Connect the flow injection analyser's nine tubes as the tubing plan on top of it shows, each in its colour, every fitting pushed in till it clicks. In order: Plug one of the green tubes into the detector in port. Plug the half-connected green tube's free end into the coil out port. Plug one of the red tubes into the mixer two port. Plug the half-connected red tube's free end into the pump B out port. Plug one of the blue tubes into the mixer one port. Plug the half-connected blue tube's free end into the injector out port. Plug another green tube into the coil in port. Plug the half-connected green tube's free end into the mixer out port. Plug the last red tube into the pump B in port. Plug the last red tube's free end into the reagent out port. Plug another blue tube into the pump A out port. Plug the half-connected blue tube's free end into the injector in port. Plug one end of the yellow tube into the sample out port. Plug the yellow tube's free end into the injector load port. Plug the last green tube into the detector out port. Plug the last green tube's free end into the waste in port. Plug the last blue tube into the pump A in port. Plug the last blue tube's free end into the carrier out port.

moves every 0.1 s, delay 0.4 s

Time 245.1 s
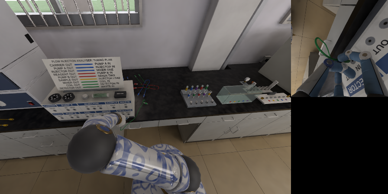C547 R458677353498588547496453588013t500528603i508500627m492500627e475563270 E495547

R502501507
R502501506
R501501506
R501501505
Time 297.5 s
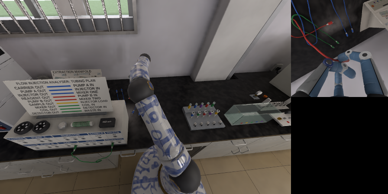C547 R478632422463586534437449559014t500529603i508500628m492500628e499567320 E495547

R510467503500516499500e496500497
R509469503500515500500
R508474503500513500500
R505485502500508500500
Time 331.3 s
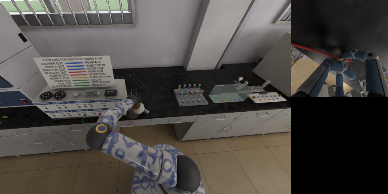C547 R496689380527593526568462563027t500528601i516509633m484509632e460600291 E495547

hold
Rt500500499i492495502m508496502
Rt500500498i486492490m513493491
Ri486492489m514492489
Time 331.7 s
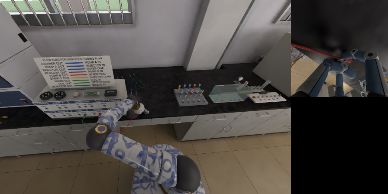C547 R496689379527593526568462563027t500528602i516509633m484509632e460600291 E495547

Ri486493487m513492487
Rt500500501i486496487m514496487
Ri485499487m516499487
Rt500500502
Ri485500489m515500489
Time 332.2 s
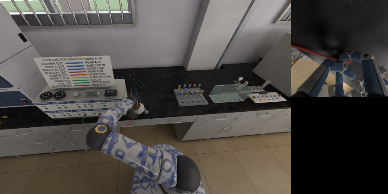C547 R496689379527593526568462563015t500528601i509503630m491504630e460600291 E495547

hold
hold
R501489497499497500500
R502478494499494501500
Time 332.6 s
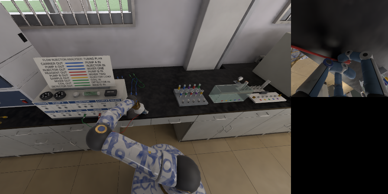C547 R497689379527593526568463563014t500528602i508500626m492500626e460600291 E495547

R500473487499491501500
R496472481499489501500e503472478
R492472474499486500500e504470469
R488473469499483500500e507467464
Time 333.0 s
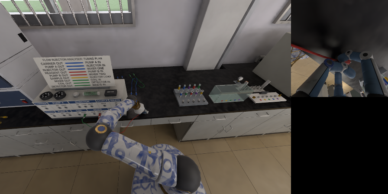C547 R497689379527593526567463564014t500528603i508500626m492500626e460599290 E495547

R484476468499482500500e509469462
R480478470499483500500e510475462
R474480474500485499500e509482464
R469483478501486499500e507488465
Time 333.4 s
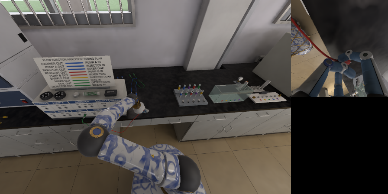C547 R495676371521593529555464575014t500528603i508500626m492500626e462586281 E495547

R465486482502487499500e505495469
R461488485502488499500e503500472
R459490487502489499500e502503475
R457491488503490500500e501505478
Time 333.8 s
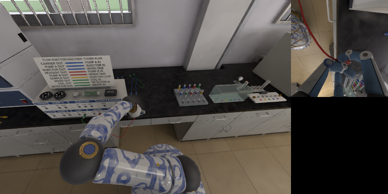C547 R486666359513593533535464587013t500528603i508500626m492500626e466574265 E495547

R457492489503490500500e500507480
R457492490503490500500e499508484
R456494493503491500500
R456496494503493500500
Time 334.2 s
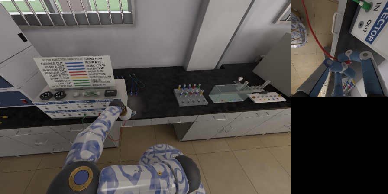C547 R470660352508592538518461590014t500528603i508500626m492500626e468573252 E495547

R456499496502494500500
R455500499502495501500
R455501501502496501500e490520503
R455502502503497501500
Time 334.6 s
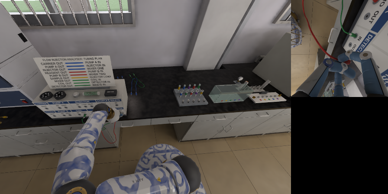C547 R451657347503590543505457590014t500528603i508500626m492500626e467577245 E495547

R455503502503497501500
R456503502502497501500
R463502502502498501500
R471502501502498501500
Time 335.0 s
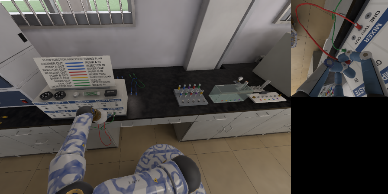C547 R432657346500589546499454589014t500528603i508500626m492500626e464584244 E495547

R483501501
R495500501500499501500
hold
hold
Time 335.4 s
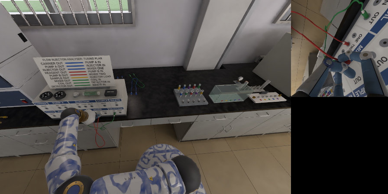C547 R414658347499587549496451587014t500528603i508500626m492500626e460593249 E495547

hold
B500502500
B500507500
B500514500
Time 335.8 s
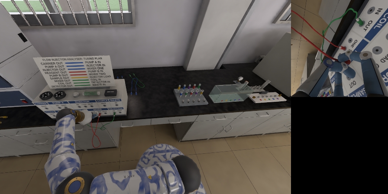C547 R410658347497587550495450586013t500528603i508500626m492500626e459594251 E495547

B501521500
R499500500 B502527499
B502532499
B501536499
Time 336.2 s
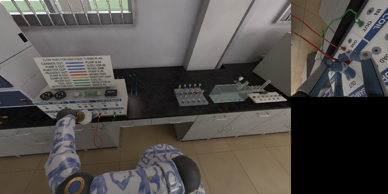C547 R409658347497587550495450586014t500528603i508500626m492500626e458594251 E495547

B501540499
B502543499
B502543500
B502544500
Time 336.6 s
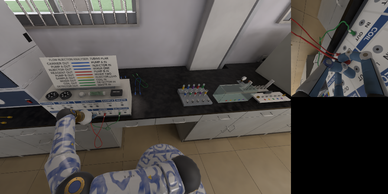C547 R410658347497587550495450586014t500528603i508500626m492500626e457594250 E495547

B502542499
B502539499
B502535499
B502530500
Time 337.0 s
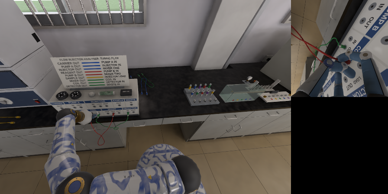C547 R410658347497587550495450586014t500528603i508500626m492500626e459594250 E495547

B501524500
B500518500
B500511499
hold
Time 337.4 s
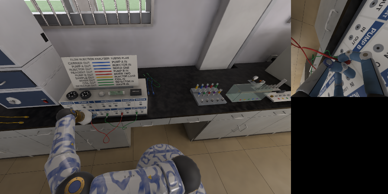C547 R410658347497587550495450586014t500528603i508500626m492500626e459594251 E495547

hold
hold
hold
hold
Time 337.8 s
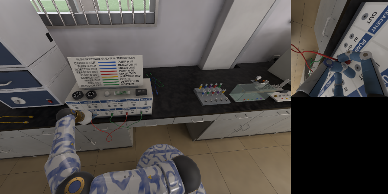C547 R410658347497587550495450586013t500528603i508500626m492500626e459594251 E495547

hold
R498509503499500500500
R496519506
R495526509498499500500
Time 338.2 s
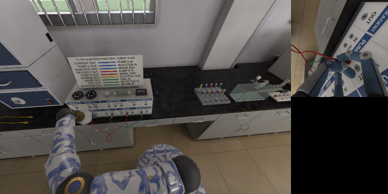C547 R410658347497587550495450586014t500528603i508500626m492500626e459594251 E495547

R496529509498499500500
R497529508
R498527506499500500500
R499520504
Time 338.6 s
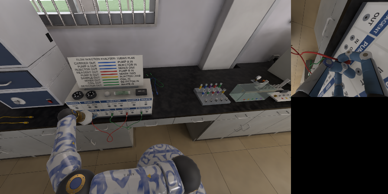C547 R409662348497587549495451587014t500528603i508500626m492500626e458596253 E495547

R500515503e498510503
R500508501e499507500
hold
hold
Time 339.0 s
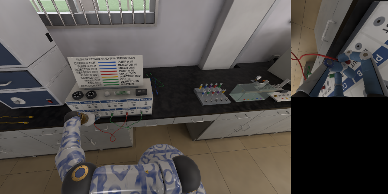C547 R407674352498588547494453588014t500528603i508500626m492500626e456602258 E495547

hold
hold
hold
hold
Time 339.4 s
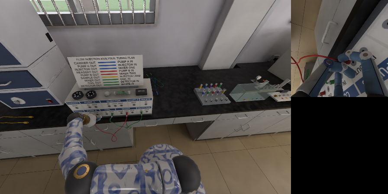C547 R407679352497588547494453588014t500528603i508500626m492500626e455605259 E495547

R500499503
R499499505
R500500506
R501501506
R501501506
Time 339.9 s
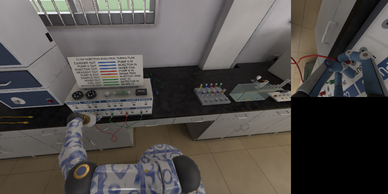C547 R407678352497588547494453588013t500528603i508500626m492500626e455605259 E495547

R501501505
R501500505
R501499505
R501497505
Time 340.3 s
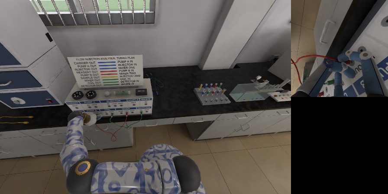C547 R407678355497588547494453588014t500528603i508500626m492500626e455605261 E495547

R500495504
R500496505
R501498505
R501499505
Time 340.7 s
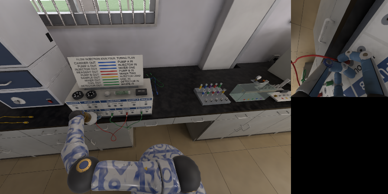C547 R407679356497588547494453588014t500528603i508500626m492500626e455605263 E495547

hold
hold
hold
hold
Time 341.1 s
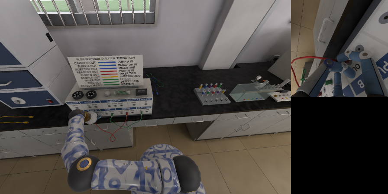C547 R407678357497588547494453588014t500528603i508498625m491498625e455605264 E495547

hold
hold
R501499507
R501499510
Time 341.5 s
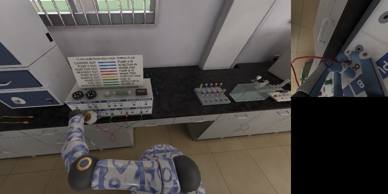C547 R407678357497588547494453588014t500528603i508498625m491498625e455605264 E495547

R501500512
R501500514
R502500514
R502500511
